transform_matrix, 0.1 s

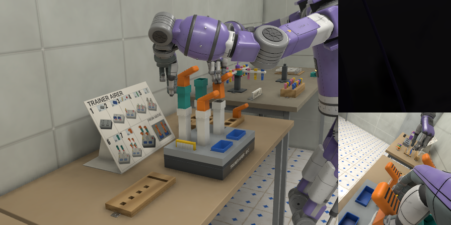R 405 47 307, -8 14 -99, 34 93 11, 32, tips 16 23 124, 24 70 125, 7 70 125, -10 42 56. L 531 366 333, 0 0 -100, -19 98 0, 20, tips 15 -29 124, 23 -64 126, 6 -64 125, -10 -40 66. Base. Camera 299 1413 563, 22 -94 -27, -98 -22 -4
right matrix: -0.936 0.342 -0.078 0.405 0.329 0.934 0.140 0.047 0.121 0.105 -0.987 0.307; gripper: 0.032; thumb: 0.016 0.023 0.124; index: 0.024 0.070 0.125; middle: 0.007 0.070 0.125; ring: -0.010 0.042 0.056
left matrix: -0.982 -0.188 0.001 0.531 -0.188 0.982 -0.002 0.366 -0.001 -0.002 -1.000 0.333; gripper: 0.020; thumb: 0.015 -0.029 0.124; index: 0.023 -0.064 0.126; middle: 0.006 -0.064 0.125; ring: -0.010 -0.040 0.066
base: 0.000 0.000 0.000

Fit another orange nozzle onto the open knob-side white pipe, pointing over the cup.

right matrix: -0.937 0.341 -0.070 0.405 0.329 0.934 0.139 0.047 0.112 0.107 -0.988 0.304; gripper: 0.017; thumb: 0.018 0.050 0.116; index: 0.022 0.056 0.122; middle: 0.006 0.055 0.120
left matrix: -0.982 -0.187 0.001 0.531 -0.187 0.982 -0.002 0.366 -0.001 -0.002 -1.000 0.332; middle: 0.006 -0.065 0.126
